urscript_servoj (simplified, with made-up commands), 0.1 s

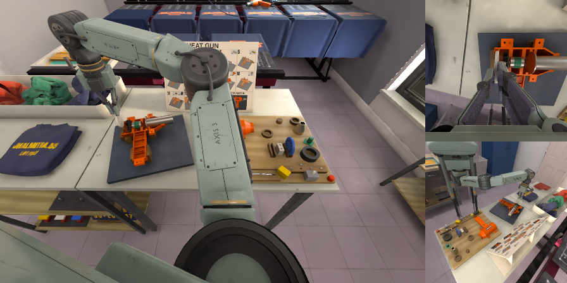R joints -20 110 -90 70 -70 94 57, 551 518 154, -3 4 -100, 57 -82 -5, 5. Torso joints 611. Base. Head 20 50. Camera 228 26 536, 60 22 -77, 34 -94 0
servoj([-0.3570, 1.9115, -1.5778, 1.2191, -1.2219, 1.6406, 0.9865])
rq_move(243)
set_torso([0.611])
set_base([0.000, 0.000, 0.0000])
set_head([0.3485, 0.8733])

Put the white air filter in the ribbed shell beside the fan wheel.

servoj([-0.3558, 1.9089, -1.5790, 1.2220, -1.2231, 1.6375, 0.9877])
rq_move(242)
set_base([0.000, 0.000, -0.0001])
